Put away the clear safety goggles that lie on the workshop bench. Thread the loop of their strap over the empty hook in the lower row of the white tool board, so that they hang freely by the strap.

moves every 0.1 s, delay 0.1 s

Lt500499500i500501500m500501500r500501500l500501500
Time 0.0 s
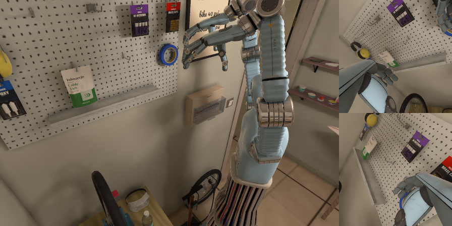C535 R537563469500600500403500524108t516523626i525655627m507655627r489656622l472656603e605576492 L533563411500600500597500476108t516477626i525345627m506345627r489344622l472344603e579581366

L497503502t500492502i500512500m500512500r500512500l500507503
L492508504500501500500t500490502i500512500l500512503
R500500500 L484516507499502499500t500490500i500512500m500512500r500512500l500514501
L476524510498502499500t500488499i500512500m500512500r500512500l500511500
L469530513499502499500t500490500i500511500m500511500r500511500l500504499
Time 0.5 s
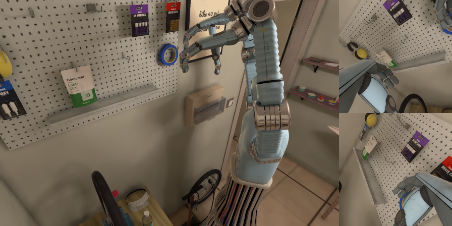C535 R537563469500600500403500524108t516523626i525655627m507655627r489656622l472656603e605576492 L528568414501600499597499474089t516466628i525360627m506359627r489359622l472360607e576583365

L466535515499503499500t500494500i500505500m500505500r500505500l500503500
L466538515499504500500t500496498i500502500m500503500r500502500
L468540515499503500500t500496499i500501500r500501500l500502500e484515488
L469541513499503500500t500496500e486515489
L470542513500503500500t500499500i500501500e485516491
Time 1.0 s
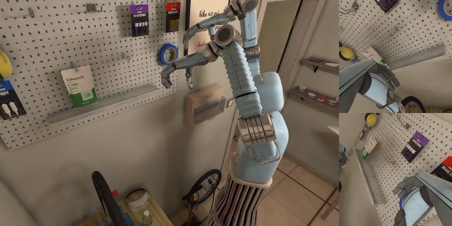C535 R536563469500600500403500524108t516523626i525655627m507655627r489656622l472656603e605576493 L510588421502600496595497469072t516457628i525368627m506369627r489367622l472365606e566591359

L471543513500503500500t500496500i500504500m500502500e485517492
L471544512500503500500t500499500i500502500m500501500e485516492
L472545512500503501500t500495500i500503500m500501500e486516492
L474545512500503501500t500499500i500498500m500499500e486517493
L475546511501504501500e487517494
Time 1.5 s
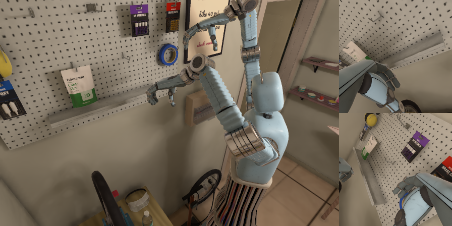C535 R536563469500600500403500524108t516523626i525655627m507655627r489656622l472656603e605576493 L494612428501600494593497463065t516452628i525372627m506370627r489368622l472365606e557599355

L476547510501503501500
L477548509501503501500t500501500
L477548509501504501500
L478549508501503501500
L479549508501503501500e488516499
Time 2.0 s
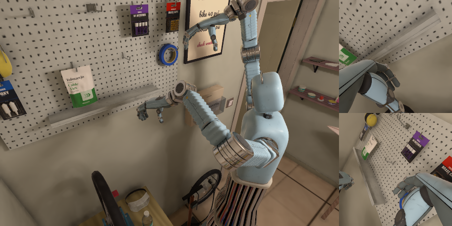C535 R537563469500600500403500524108t516523626i525655627m507655627r489656622l472656603e605576492 L480641434500600496590498457068t516453628i525369627m506369627r489368622l472365606e548611353

L480549507501504502500e489515500
L482550507501504502500
L483551506502503501500
L483551505502503501500
L483552504501503502500
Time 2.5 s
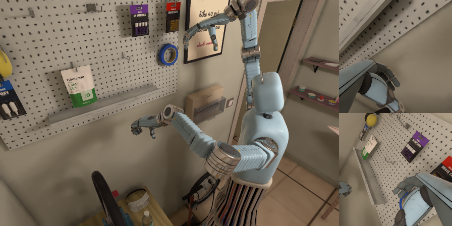C535 R537563469500600500403500524108t516523626i525655627m507655627r489656622l472656603e605576492 L471666437498600498587501451068t516453628i525369627m506369627r489368622l472365606e543619353

L484552504502503502500e488521503
L486552503502503502500
L487552502502504502500
L488553502502504502500
L489553502502503502500
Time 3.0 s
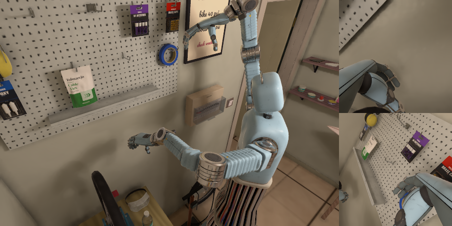C535 R537563469500600500403500524108t516523626i525655627m507655627r489656622l472656603e605576492 L462698439495600501583505445068t516453628i525369627m506369627r489368622l472365606e535635355

L490553501502502502500
L491553501502502502500e491535505
L492554501501502503500
L494554500501502503500
L496554500502502503500
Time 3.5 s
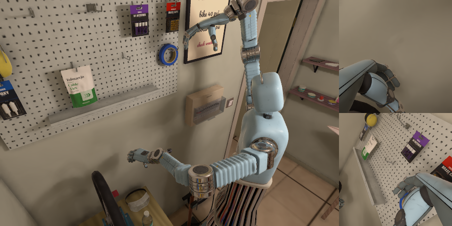C535 R537563469500600500403500524108t516523626i525655627m507655627r489656622l472656603e605577492 L458724440492600504581508441068t516453628i525369627m506369627r489368622l472365606e531651357

L497554499502501503500
L499550499502501503500
L500544499
L500534499501500502500
L500523499501500502500
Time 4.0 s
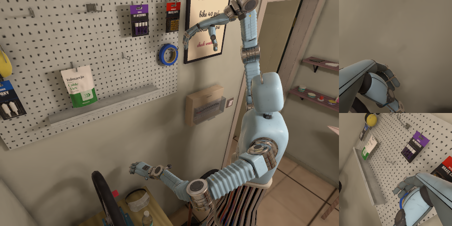C535 R537563469500600500403500524108t516523626i525655627m507655627r489656622l472656603e605577492 L458751440489599507579513440068t516453628i525369627m506369627r489368622l472365606e532676359

L500512499
L500504500
L500500500
hold
hold
R501501500 L500501500
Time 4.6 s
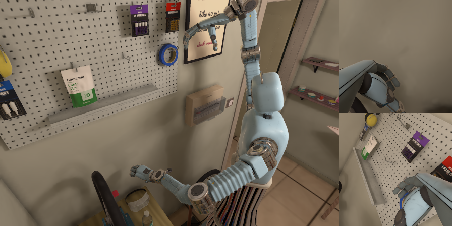C535 R537563469500600500403500524108t516523626i525655627m507655627r489656622l472656603e605577492 L458755440488599508579514440068t516453628i525369627m506369627r489368622l472365606e534683359

R501506500e497506502 L500506500e502510500
R500512500e495514502 L500512501e503520499
R499518501e495519501 L500518500e504526498
R500523501e497522505 L500522500e505530499
R501526500e497523508 L501525500e505532500
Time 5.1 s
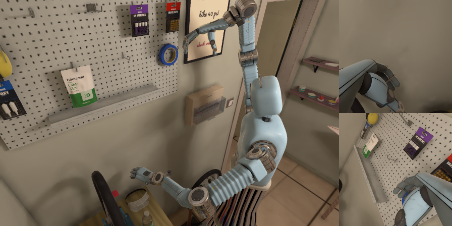C535 R536569469500600500403500524108t516523626i525655627m507655627r489656622l472656603e603582493 L457762439488599508579514440068t516453628i525369627m506369627r489368622l472365606e535690359

R501524500e497522506 L501524500e504530500
R501519501e497521500 L500520500e503525499
R501518500e498520498 L500519500e502524499
R500520499e498521499 L500519500e502525499
R500521500e498521500 L500520500e502525500
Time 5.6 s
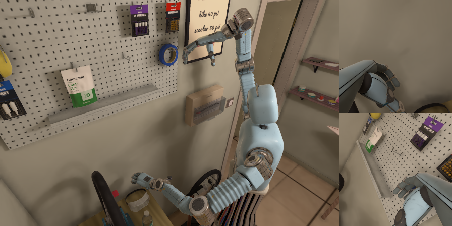C535 R537581469500600500403500524108t516523626i525655627m507655627r489656622l472656603e602594496 L458774440488599508579514440068t516453628i525369627m506369627r489368622l472365606e537705359

R500521501e498521500 L500521501e502525500
R500521501e497521500 L501521500e502525499
R501520500e497521499 L501519500e502525499
R501520499e498521500 L500520500e502526499
R500520499e498521500 L500521500e502526500
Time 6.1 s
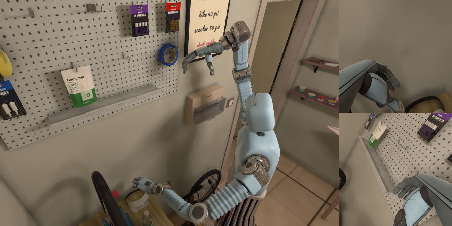C535 R537594469500600500403500524108t516523626i525655627m507655627r489656622l472656603e601608496 L458787440488599508579514440068t516453628i525369627m506369627r489368622l472365606e538722359

R500521501e497521501 L500521500e503526499
R500520501e497521500 L500519500e503527499
R501518500e498520498 L500518500e503526499
R502514499e498519493 L500514500e502524498
R502509499e499514492 L501508500e503519498
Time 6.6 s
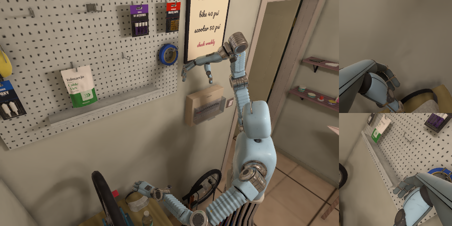C535 R537604469500600500403500524108t516523626i525655627m507655627r489656622l472656603e599619495 L457797440488599508579514440068t516453628i525369627m506369627r489368622l472365606e539736358

R501503500 Le503511499
hold
hold
hold
hold
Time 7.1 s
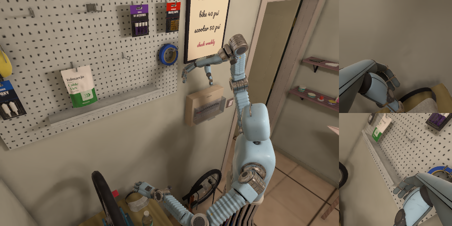C535 R537605469500600500403500524108t516523626i525655627m507655627r489656622l472656603e599620494 L458798440488599508579514440068t516453628i525369627m506369627r489368622l472365606e540739358

L500508499501500501500
L500517499502500502500
L500526499503501503500
L500532498503501503500
L500533499502500502500
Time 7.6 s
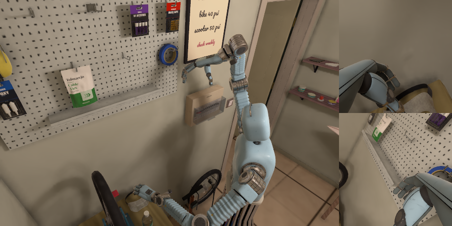C535 R537605469500600500403500524108t516523626i525655627m507655627r489656622l472656603e599620494 L457808439485598512577520440068t516453628i525369627m506369627r489368622l472365606e543746361

L500529500501500501500t500495500i500505500m500505500r500505500l500505500
L500522500
L501516500t500495500i500505500m500505500r500505500l500505500
L501509499t500495500i500505500m500505500r500505500l500505500
Lt500495500i500505500m500505500r500505500l500505500
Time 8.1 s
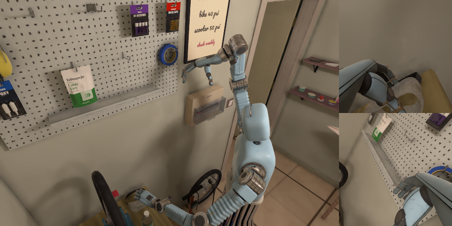C535 R537605469500600500403500524108t516523626i525655627m507655627r489656622l472656603e599620494 L457819439484598513577521440057t516448628i525375627m506375627r489373622l472371606e545750366

L500500500t500501500i500505500m500505500r500505500l500499500
Lt500502500i500505500m500505500r500505500
Li500501500m500505500r500505500
Li500499500m500505500r500505500
Lm500505500r500505500
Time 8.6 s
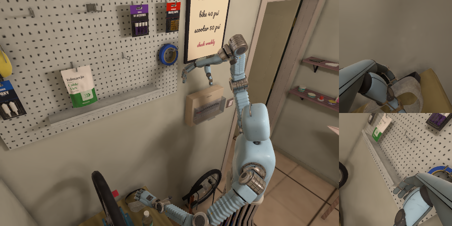C535 R537605469500600500403500524108t516523626i525655627m507655627r489656622l472656603e599620494 L457819439484598513577521440050t516448628i525380627m506383627r489382622l472371606e545751366

Lt500498500i500501500m501500500r500504500
Lt500494500i500504500m500500499
L500499500t500490500i500507499m500501499
L500492500t500491500m500503500l500501500
L501483500500499501500t500491500i499507500m500505500r500502500
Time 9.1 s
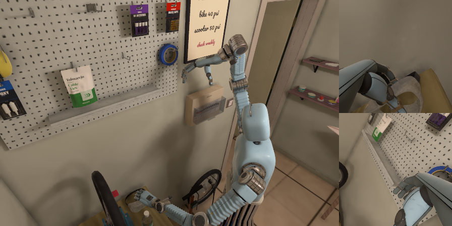C535 R537605469500600500403500524108t516523626i525655627m507655627r489656622l472656603e599620494 L457819439484598513577521440045t516444628i525382627m506383627r489385623l472371606e545751366

L503474500501498502500i499508499
L504469500501497502500m500505499
L503473500500498502500i500508499
L502482500500498502500
L501491500
